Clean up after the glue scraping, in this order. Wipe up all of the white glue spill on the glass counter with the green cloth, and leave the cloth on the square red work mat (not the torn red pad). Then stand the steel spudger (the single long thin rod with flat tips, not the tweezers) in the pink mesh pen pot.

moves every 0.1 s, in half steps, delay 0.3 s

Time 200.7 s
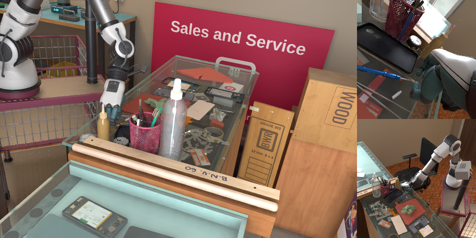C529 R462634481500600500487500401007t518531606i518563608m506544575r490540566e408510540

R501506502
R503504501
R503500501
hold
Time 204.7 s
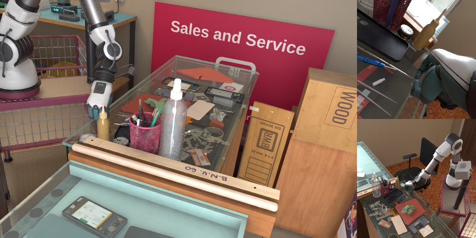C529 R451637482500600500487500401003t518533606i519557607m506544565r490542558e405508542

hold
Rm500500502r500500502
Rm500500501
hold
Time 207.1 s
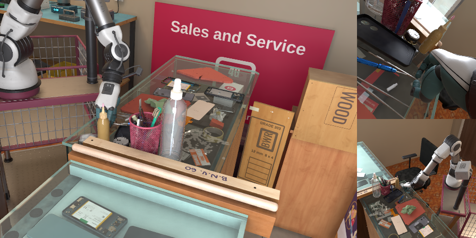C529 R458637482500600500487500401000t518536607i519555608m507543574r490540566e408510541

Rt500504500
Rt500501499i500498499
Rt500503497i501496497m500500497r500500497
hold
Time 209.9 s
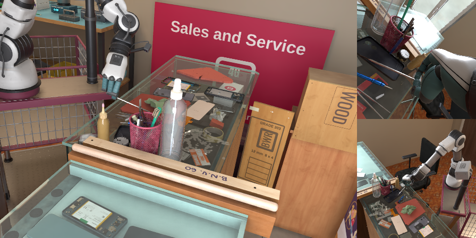C529 R461609481480598491501491400000t518538606i520551608m507544564r490542558e396504543

R519438497488482530500
R519436497486482531500
R520438495486482531500
R521442494486482531500
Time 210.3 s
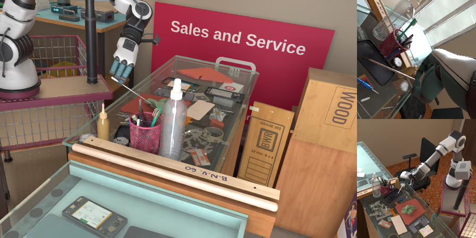C529 R464596480461590480517485403000t518538606i520551608m507544564r490542558e398505544

R522446491488482530500
R526448489488480530500
R530454485488482530500
R533460481486482531500
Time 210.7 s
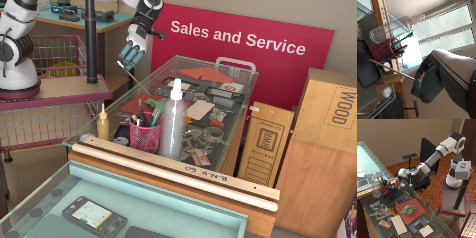C529 R468584478446577466533482407000t518538606i520551608m507544564r490542558e401506545

R538466477486482531500t501503499i500495496
R540470473486480531500
R543474470488480530500
R542478468487482529500
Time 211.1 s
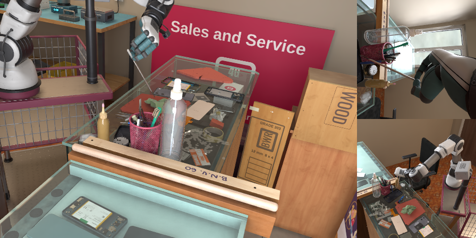C529 R475575473436560452549484414000t518538606i519551608m507544564r490542558e407510545

R544478467487482529500
R548478465486480531500
R548478465486480531500
R546482466488482530500
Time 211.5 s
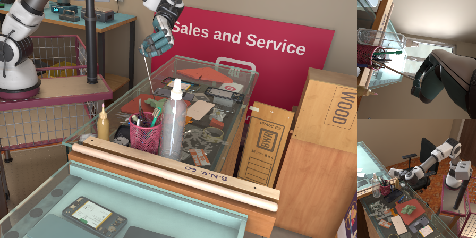C529 R484570466432541439563489423000t518538606i519551608m507544564r490542558e415515544

R537484466489484528500
R525492465489484523500
R504504467494490514500
R488512470
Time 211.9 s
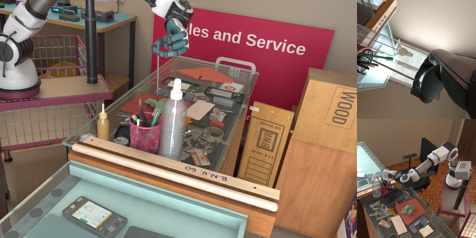C529 R494566458434521428573498432000t518538606i519551608m507544564r490542558e422520542

R484510481
R492502493500498500500
hold
hold
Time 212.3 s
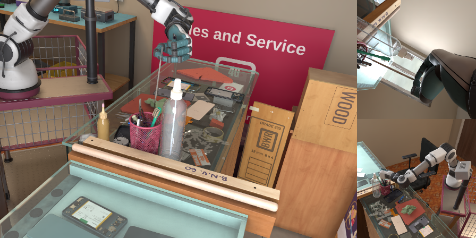C529 R494568451436514425576502435000t518538606i519551608m507544564r490542558e423521540

hold
hold
hold
R496498502
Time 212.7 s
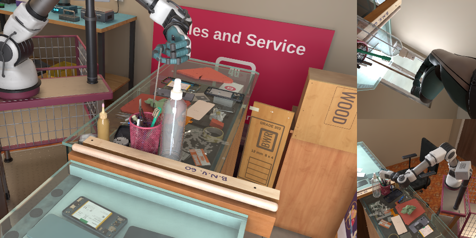C529 R494567451436514424577502436000t518538606i519551608m507544564r490542558e422521540

hold
R496496502
hold
hold
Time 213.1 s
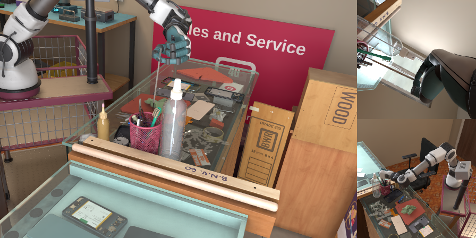C529 R494568451436514424577502436000t518538606i519551608m507544564r490542558e422521540

R498510501504502500500
R498524501509502500500
R498534501509500500500
R496536502507500501500
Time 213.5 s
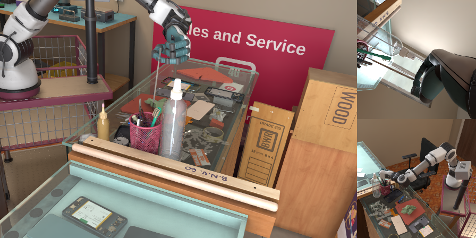C529 R494568451436515425576502436000t518538606i519551608m507544564r490542558e422521539

R496546502
R499552503
R499554503
R498554501
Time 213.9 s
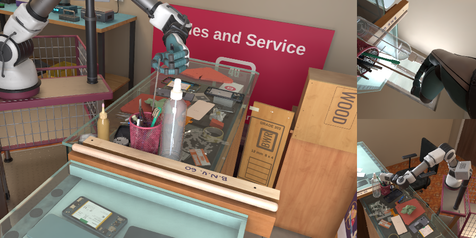C529 R493577451436519426576506435000t518538606i519551608m507544564r490542558e424522538

R498550501
R498540501
R497530504
R498522501
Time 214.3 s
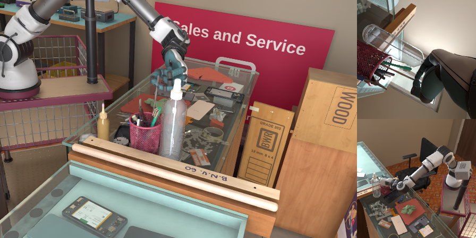C529 R493589451436518426576506435000t518538606i519551608m507544564r490542558e428527538

R499518503
R498518501
R498518501
R498516501
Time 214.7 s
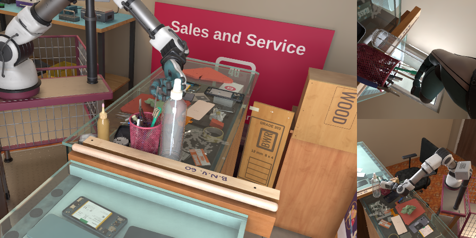C529 R493595451436519426576506435000t518538606i519551608m507544564r490542558e431529538

R498508501
hold
hold
Rt500502499i501496497
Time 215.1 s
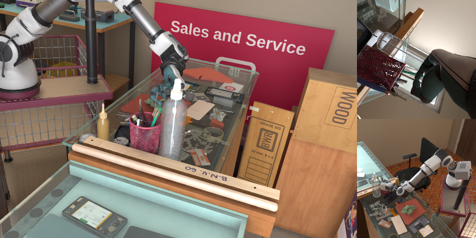C529 R493599451436519426576506435000t518538606i519551608m507544564r490542558e432531538

Rt500501500i500499499
Rt500499500i500501500
Rt500497500i499503500
Rt500494501i499505500
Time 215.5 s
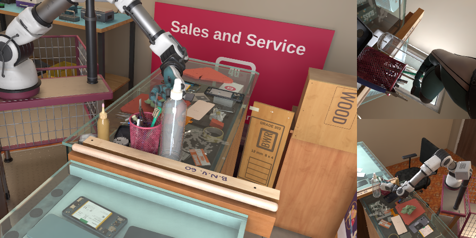C529 R493598451436519426576506435000t518537606i519551608m507544564r490542558e432530538

Rt500491502i499511500m500499504r500499504
Rt500496500m500500504r500499505
Rm500500506r500499505
Rm499500506r500499504
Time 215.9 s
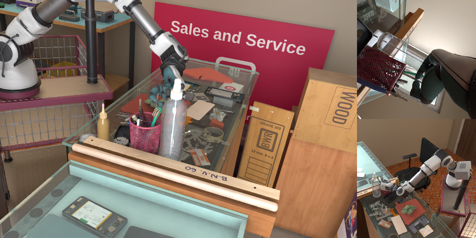C529 R493598451436519426576506435004t518532607i518558608m507544565r490542559e432530538

Rr500499503
Rm500500503
Rr500500501
Rr500500501
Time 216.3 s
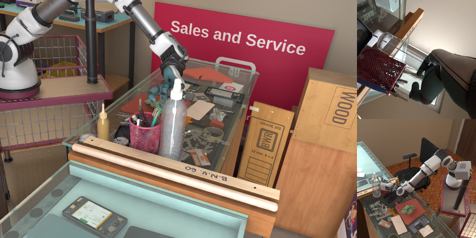C529 R493598451436519426576506435008t518531607i518564608m506543573r490540565e432530538

hold
hold
hold
R499494503
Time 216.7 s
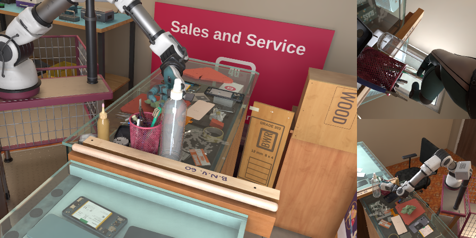C529 R493598451436519426576506435008t518530607i518564608m506543574r490540566e432530538

R499482503
R500468504
R501460506
R505460511
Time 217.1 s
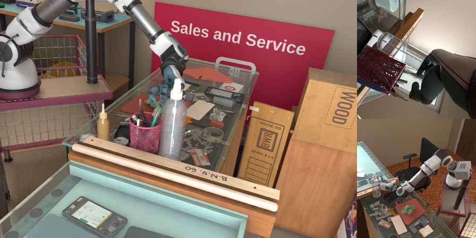C529 R494597451436519426576506435008t518530607i518564608m506543574r490540566e432530538

R515452522
R526440534
R533430544
R538426550
